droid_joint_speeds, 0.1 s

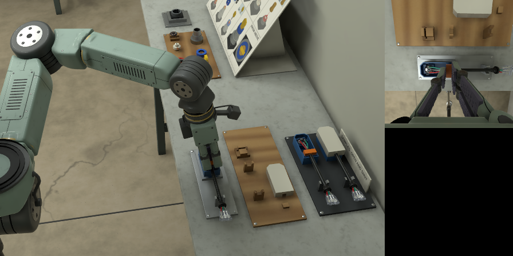R joints -84 106 78 120 77 83 -38, 648 143 54, 19 -1 -98, -1 -100 0, 11. Torso joints 553. Camera 456 -633 909, 14 71 -69, 98 -19 0

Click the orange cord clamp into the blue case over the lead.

[0.00, -0.01, 0.03, 0.00, 0.02, -0.01, 0.01, 1.00, 0.000]
